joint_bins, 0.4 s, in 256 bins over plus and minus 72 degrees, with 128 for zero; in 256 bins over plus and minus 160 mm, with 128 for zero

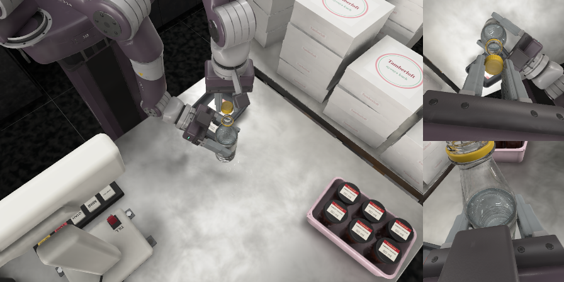R joints -22 62 38 84 0 -71 0, 540 3 115, 86 34 -38, 37 -93 0, 63. L joints -22 44 12 75 0 50 155, 519 7 261, 0 0 -100, -73 -69 0, 29. Torso joints 906. Camera 759 -304 811, -33 35 -88, 74 67 -1

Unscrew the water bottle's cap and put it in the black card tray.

137 133 120 117 128 141 127 148 133 118 141 149 128 105 128 0 128
